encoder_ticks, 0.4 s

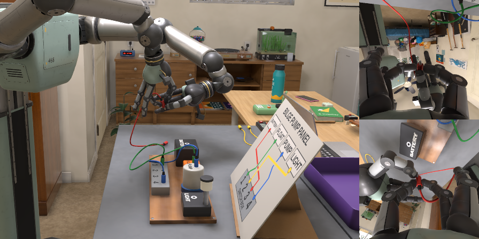R joints 118 29 -109 107 -56 21 -50, 525 -23 220, 6 34 -94, -71 -64 -28, 6, tips 0 -13 144, 23 78 145, 0 11 146, -23 89 140. L joints 95 8 -124 50 -49 98 -83, 529 -18 201, -71 -64 -29, 62 -77 16, 12, tips 0 17 128, 23 -79 144, 0 -12 130, -23 -79 144. Torso joints 697. Base. Camera 953 -1317 551, -26 92 -28, 96 28 3
3387,2378,806,3264,1408,2287,1483,6,0,-13,144,23,78,145,0,11,146,-23,89,140,3132,2136,635,2613,1490,3168,1102,12,0,17,128,23,-79,144,0,-12,130,-23,-79,144,697,0,0,2048

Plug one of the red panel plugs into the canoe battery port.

3386,2379,806,3265,1408,2286,1484,0,0,17,125,23,78,145,0,-33,113,-23,90,140,3137,2158,593,2600,1605,3167,1205,26,0,23,128,23,-100,131,0,-20,131,-23,-100,131,697,0,0,2048
